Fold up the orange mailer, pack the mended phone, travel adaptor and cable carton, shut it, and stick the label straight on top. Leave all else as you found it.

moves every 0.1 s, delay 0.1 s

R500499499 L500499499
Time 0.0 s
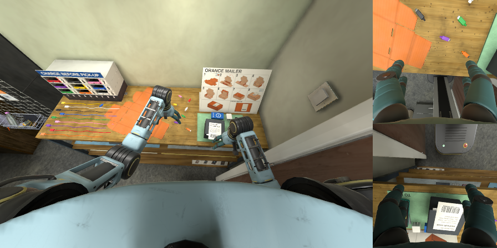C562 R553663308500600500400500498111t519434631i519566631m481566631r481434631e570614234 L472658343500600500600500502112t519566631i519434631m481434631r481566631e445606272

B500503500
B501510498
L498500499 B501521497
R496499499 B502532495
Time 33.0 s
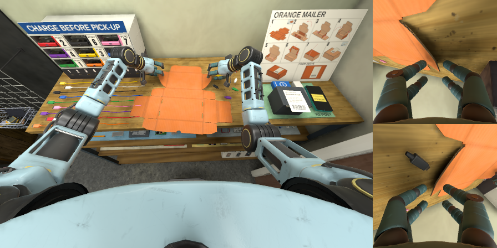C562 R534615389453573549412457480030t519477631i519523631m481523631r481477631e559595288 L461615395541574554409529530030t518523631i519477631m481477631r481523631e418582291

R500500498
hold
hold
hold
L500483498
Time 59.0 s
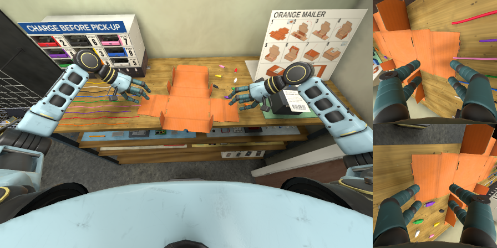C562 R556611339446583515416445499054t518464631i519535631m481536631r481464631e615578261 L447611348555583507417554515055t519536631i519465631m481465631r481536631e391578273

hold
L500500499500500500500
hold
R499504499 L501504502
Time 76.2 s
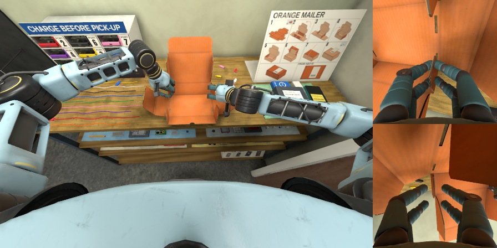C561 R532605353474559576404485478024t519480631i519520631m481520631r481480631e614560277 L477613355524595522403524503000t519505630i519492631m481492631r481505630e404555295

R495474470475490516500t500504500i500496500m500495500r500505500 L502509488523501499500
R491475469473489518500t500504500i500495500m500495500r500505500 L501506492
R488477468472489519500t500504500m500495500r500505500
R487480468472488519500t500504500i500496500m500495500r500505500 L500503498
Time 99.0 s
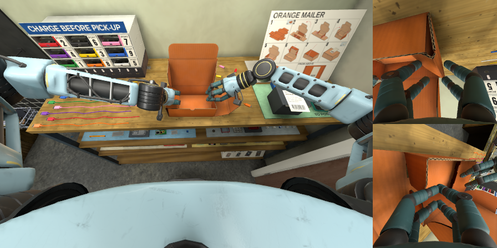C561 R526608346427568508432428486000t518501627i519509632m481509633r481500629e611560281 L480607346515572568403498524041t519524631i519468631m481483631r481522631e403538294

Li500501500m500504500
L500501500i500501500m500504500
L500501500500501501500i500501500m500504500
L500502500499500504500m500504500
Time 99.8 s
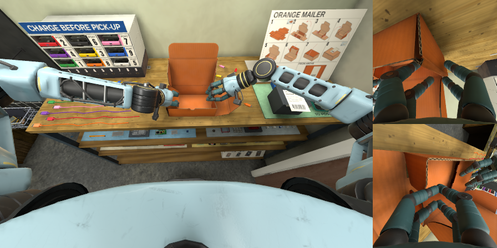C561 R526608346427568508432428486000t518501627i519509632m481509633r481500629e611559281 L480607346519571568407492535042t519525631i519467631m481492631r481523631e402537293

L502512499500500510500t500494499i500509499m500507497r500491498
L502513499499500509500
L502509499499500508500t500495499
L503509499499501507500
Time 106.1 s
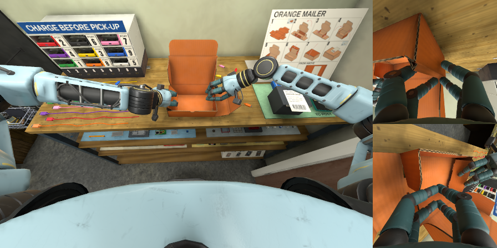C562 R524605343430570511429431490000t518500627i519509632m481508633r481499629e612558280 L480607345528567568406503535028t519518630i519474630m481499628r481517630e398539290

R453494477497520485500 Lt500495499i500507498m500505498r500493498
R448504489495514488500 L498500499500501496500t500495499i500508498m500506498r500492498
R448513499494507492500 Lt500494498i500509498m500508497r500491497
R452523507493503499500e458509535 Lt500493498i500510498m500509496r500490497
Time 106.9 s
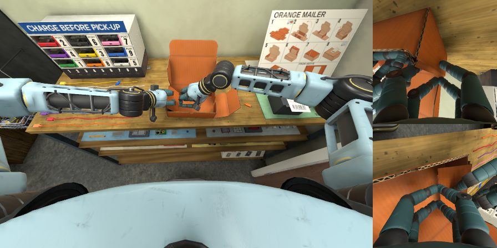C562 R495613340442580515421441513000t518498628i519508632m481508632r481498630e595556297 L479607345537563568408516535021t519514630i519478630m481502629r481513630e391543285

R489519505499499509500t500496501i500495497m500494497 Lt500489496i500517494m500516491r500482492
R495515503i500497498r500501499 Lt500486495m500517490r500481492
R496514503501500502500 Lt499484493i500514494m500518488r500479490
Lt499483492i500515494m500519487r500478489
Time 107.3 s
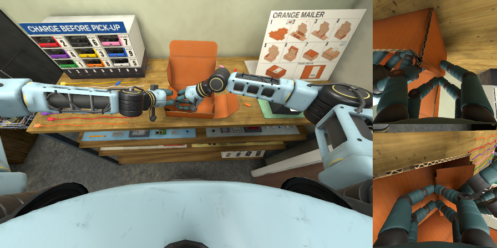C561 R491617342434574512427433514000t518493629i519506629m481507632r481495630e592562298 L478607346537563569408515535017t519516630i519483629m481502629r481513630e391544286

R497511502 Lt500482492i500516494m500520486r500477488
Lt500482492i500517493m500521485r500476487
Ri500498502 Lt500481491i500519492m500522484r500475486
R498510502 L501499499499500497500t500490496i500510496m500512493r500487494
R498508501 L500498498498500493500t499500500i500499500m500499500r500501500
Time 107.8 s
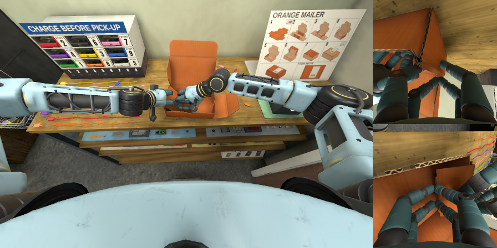C561 R491617342433574511428432513000t518492629i519506628m481507631r481494630e592563298 L478607346537563569408515535016t519515630i519483629m481503629r481513630e391544286

R498507501m500496498 L499496498494501488500t500502500i500498500m500498500r500502500
L498494498488503484500t500503500i500495500m500496500r500504500
L497492497482505482500t500509500i500488501m500484501r500510500
L497491495478506484500t500512499m500474501r500511500
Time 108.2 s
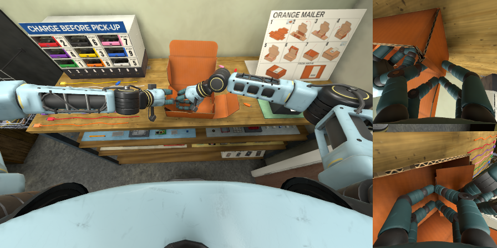C561 R491617342434574511427433513000t518492629i519505628m481507631r481494630e592563298 L478606345544562565410527535023t519520631i519481629m481500629r481516630e388544283

L497491495476506487500t500501500i500501502m500499502r500497501e504461497
Rt500508496i500485493m500485491r500514492 L497492498476506492500t500501500i500503501m500503500r500496500e508468502
Rt500515491i500475485m500474482r500524483 L496494500476505494500t500501500m500505500r500496500e505489503
R500507500500500499500t500516490i500472482m500472480r500526481 L496496498475506495500t500502500i500504500m500506500r500495500e500512503
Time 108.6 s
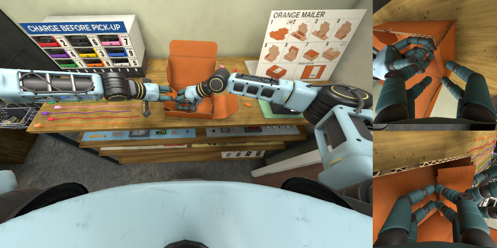C561 R491617342434574512427433513000t518494629i519507630m481506631r481495630e592563298 L478603343558569544419549530036t519528631i519476631m481489631r481519631e388534281

Rt500509496i500480490m500481488r500517489 L496498494473506494500i500504500e498521503
Rt500501500i500490497m500491495r500507496 L497499491473507493500i500504500m500505500r500495500
Rt500496502i500498501m500499500r500499500 L497501491474506493500i500504500r500495500
Rm500499499 L498502492475505492500i500504500r500495500
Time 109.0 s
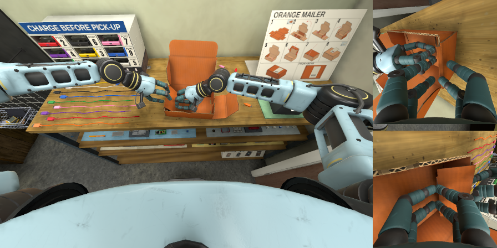C561 R491617342433574511427432513000t518495628i519507629m481506630r481495629e592563297 L476603342564575519423561518034t519530631i519480631m481494631r481515631e388538282

Rm500499499 L498503493479504493500i500504500m500501500r500495500
Rt500505497i500489495m500490494r500509494 L499503495486503495500i500504500r500496500
R499506500t500513492i500478487m500479486r500520486 L501503496i500504500r500496500
Rt500517490i500472481m500473480r500526481 L502502497i500504500r500496500
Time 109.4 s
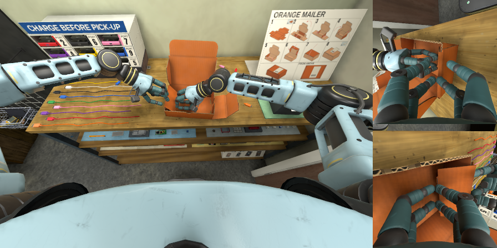C561 R491617342433574511427433513000t518493629i519507630m481507630r481494629e592563297 L475603339570571498429570506029t519530631i519484631m481495631r481510631e390543284

Rt500511494i500478487m500480486r500519487 Li500504500
Rt500504498i500488494m500489493r500510494 Li500504500r500496500
Rt500498501i500498500m500498499r500501500 Li500504500
Rt500496502i500501502m500500501r500498502 Li500504500r500501500
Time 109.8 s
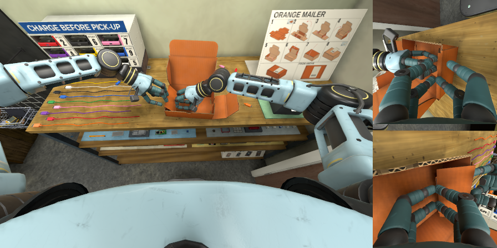C561 R491617342434574511427433513000t518495627i519506628m481506629r481495627e592563297 L475603339571570496430571505024t519530631i519489631m481495632r481509631e390543284

Rt500496502m500500501 Li500504500r500501500
Li500504500
Rt500506498i500490497m500490495r500509495 Lt500498500i500502499m500504498r500497499
Rt500515492i500478488m500479486r500520486 Lt500491498i500510495m500513493r500488495
Rt500519489i500472482m500474480r500526480 Lt500484495i500520488m500523486r500477488
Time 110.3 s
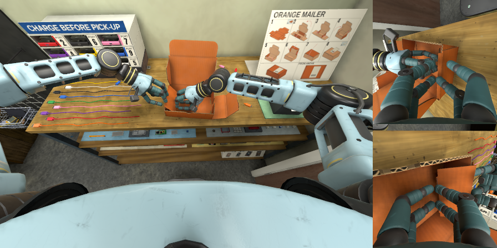C561 R491617342434574511427433513000t518492629i519507629m481507630r481494629e592563297 L475602339571570496430571505019t519529631i519494631m481495631r481510631e390543284

Rt500514492i500476485m500478484r500521485 Lt500479493i500527482m500530479r500468481
Rt500506497i500485493m500487492r500512493 Lt500484494i500521486m500528479r500468480
Rt500500501i500494499m500495499r500503499 Lt500492498i500510494m500522485r500473485
Rt500496502i500501502m500501502r500498502 Lt500503504i500487508m500496501r500499501
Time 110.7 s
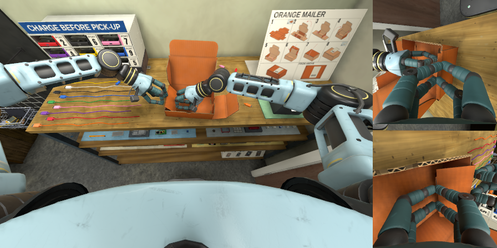C561 R491617342434574511427433513000t518495627i519505628m481506628r481495627e592563297 L475603339571570496430571505000t519517628i519508623m481498630r481508630e390543284

Rm500500501 Lt500503503i500487507m500495501
Lt500501502
Rt500505497i500492496m500490494r500509495 Lt500497500
Rt500514493i500480489m500479487r500520487 Lt500496500i500498501r500498500
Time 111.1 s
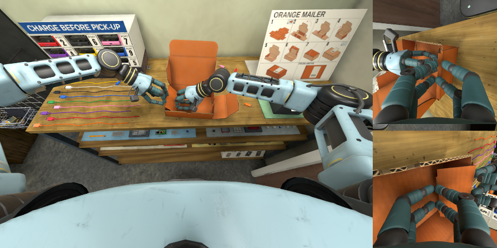C561 R491617342434574511427433513000t518491629i519506628m481507630r481493629e592563297 L475602339571570496430571505007t519520631i519497630m481493631r481508631e390543284

Rt500518490i500473483m500474481r500525481 Lt500496500m500501500
Rt500512493i500478487m500479486r500520486 Lt500496500r500501500
Rt500505497i500487494m500487493r500512493 Lt500496500m500502500
Rt500499501i500496500m500496499r500503500 Lt500496500
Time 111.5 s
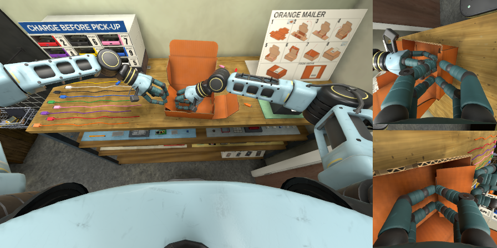C561 R491617342434574511427433513000t518495627i519505627m481505628r481495627e592563297 L475603339571570496430571505004t519515631i519495631m481493631r481508631e390543284

Rt500495502i500501502m500501501r500498502 Lt500496500i500501500m500500499r500501500
Ri500501502r500499501 Lt500496500r500501500
Lt500497498i500505497m500506497r500496498
Rt500507497i500490496m500490494r500510494 Lt500495498i500507497m500510497r500492497
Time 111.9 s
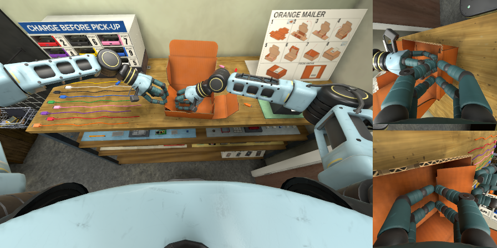C561 R491617342434574511427433513000t518491629i519506628m481507629r481493629e592563297 L475603339571570495430571505000t519511631i519495631m481493631r481509631e390543284

Rt500516492i500478488m500479486r500521486 Li500507497m500509497
Rt500519490i500473483m500474481r500525481
Rt500511494i500480489m500482488r500518488
Rt500504499i500488496m500490495r500509496
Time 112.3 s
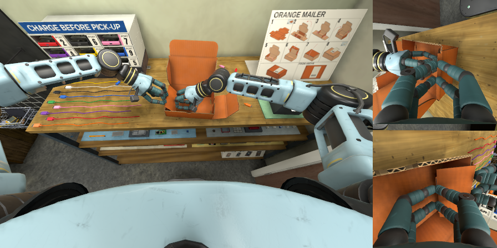C561 R491617342434574511427433513000t518495627i519506628m481505628r481495626e592563297 L475603339571570495430571505000t519511631i519498630m481496630r481508630e390543284

Rt500497502i500498501m500499501r500500501 Lt500501501i500498502m500500501r500497501
Rt500496502i500500502m500501502r500498502
Rm500500501 Lt500501500i500498501r500496500
Lt500493497i500508496m500510495r500491496
Rt500506497i500490496m500489494r500510495 Lt500485493i500520488m500522487r500479488
Rt500515492i500479488m500478485r500521486 Lt500479489i500529479m500531478r500469479
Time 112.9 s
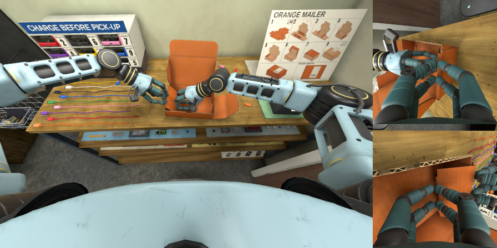C561 R491617342434574511427433513000t518491629i519506628m481507630r481493629e592563297 L475603339571570496430571505000t519511631i519497631m481495632r481508631e390543284

Rt500518489i500473482m500474480r500526481 Lt500480489i500529479m500530478r500468479
Rt500511494i500480489m500482487r500518488 Li500528479r500469479
Rt500504498i500489495m500490494r500509495
Rt500497502i500499501m500499501r500500501 Lt500486493i500522485m500522485r500476485
Rt500496502i500501502m500501502r500498502 Lt500493496i500512492m500513492r500485492
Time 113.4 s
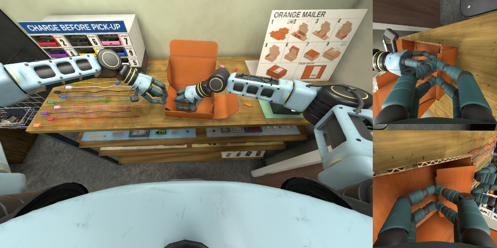C561 R491617342434574511427433513000t518494628i519506628m481506628r481495627e592563297 L475603339571570496430571505000t519508630i519499630m481498630r481508631e390543284

Rm500500501r500499501 Lt500500499i500502498m500503498r500495498
Lt500501500i500500499m500501499r500498499
Rt500506497i500490496m500490494r500509495
Rt500515493i500479489m500479486r500520487 Lm500502498
Rt500519489i500472482m500474480r500526481
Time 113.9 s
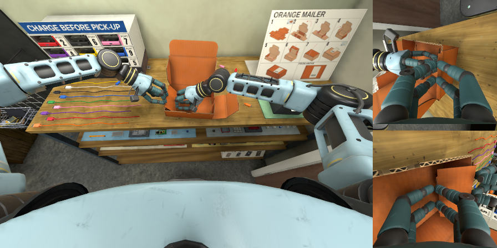C561 R491617342434574511427433513000t518492629i519506628m481507629r481494628e592563297 L475603339571570496430571505000t519511630i519497630m481496631r481509630e390543284

Rt500511494i500479489m500481488r500518488 Lt500493497i500511494m500512493r500487494
Rt500504498i500488495m500490495r500509495 Lt500485492i500522485m500523484r500477485
Rt500497502i500498501m500499501r500500501 Lt500481489i500527480m500528479r500471480
Rt500496502i500500501m500501501r500499501 Lt500482490m500527481r500471481
Ri500500501r500499501 Li500526481
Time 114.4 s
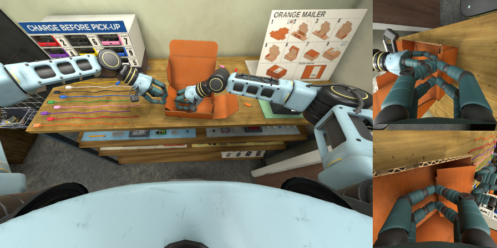C561 R491617342434574511427433513000t518494628i519506628m481506629r481494627e592563297 L475603339571570495430571505000t519509629i519499629m481498629r481508629e390543284

Rt500501499i500496499m500496498r500504498 Lt500482491i500527481m500527481
Rt500511495i500483492m500484490r500516491 Lr500471481
Rt500519490i500473483m500474481r500525482 Lm500528481
Ri500472482m500475481r500524482 Lt500487494i500520487m500521487r500477487
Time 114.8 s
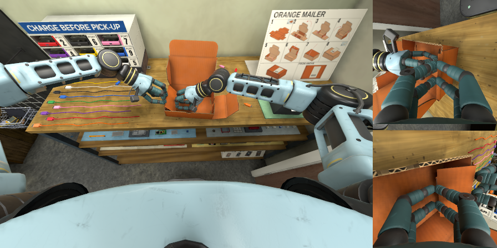C561 R490617342434574511427433513000t518495628i519506628m481506628r481495627e592563297 L475603339571570495430571505000t519508629i519499629m481498629r481508629e390544284

Rt500510495i500480490m500483489r500517490 Lt500482490i500527481m500527481r500471481
Rt500503499i500489496m500491496r500508497
Rt500496502i500499501m500500501r500499502 Lr500470481
Rt500496501i500500501m500501501r500498501 L502500499m500528481
Rr500499501 L502498499t500481491
Rt500502499i500495499m500494498r500505498 L503497499m500528481r500469481
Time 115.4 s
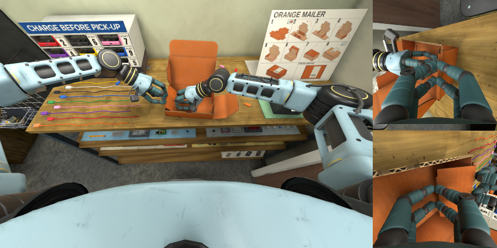C561 R491617342434574511427433513000t518492629i519507628m481507629r481493628e592563297 L475603339571570495430571505000t519509629i519499629m481498629r481508630e390543284

Rt500512494i500482491m500482490r500517490 L505497499i500528481
R501503500t501519490i500471482m500473481r500526481 L504500499t500481490
R501501499t501514492i500474485m500478484r500522484 L504503499m500529480
R502500498t500506497i500483492m500487492r500513492 L503505499i500528480
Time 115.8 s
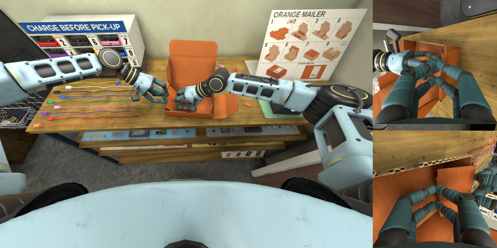C562 R490617342434574511427433513000t518496627i519506628m481505628r481495627e592563297 L477602339571570495430571505000t519508629i519498630m481498630r481507630e390543284

R503499498t500499501i500493498m500496498r500504499 L503507499
R503499498t500492504i500511503m500509504r500488504 L503507499
R500500500t500493503i500512503 L500499499m500530479
R499500501t500496502r500491503 Li500529479
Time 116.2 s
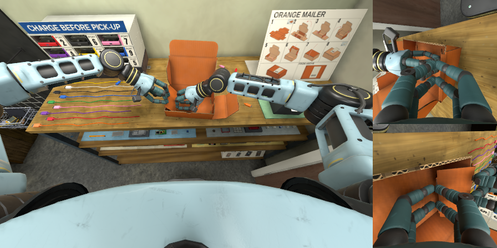C561 R491616341434574512427433513001t519491630i519508629m481509630r481491629e593562297 L477602339571570496430571505000t519507629i519498630m481497630r481506630e391544285

Rm500502501
Rt500501500i500505501m500499500
Rt500503500m500497500r500501500
Rt500504498i500493497m500493496r500506497
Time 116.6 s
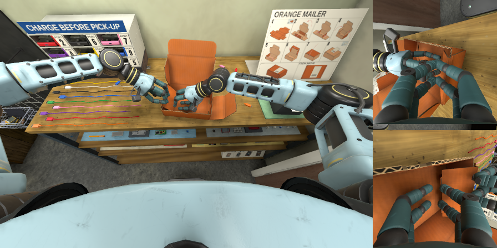C562 R491616341434574512427433513012t519489631i519517631m481513632r481484631e592562297 L477602338571571495430571505000t519508629i519498630m481497630r481507630e391543284

R502500499t500512493i500479490m500481489r500519490 L501502498t500487493i500522485m500523485r500477486
R503499499t500518489i500469483m500472481r500528483 L503508498t500493497i500513492m500514492r500486492
R504499498t500515491i500475485m500476484r500524485 L504510498t500501500i500503498m500504498r500496498
Rt500508496i500486493m500485492r500515492 Lt500499500i500506497m500506497r500494497
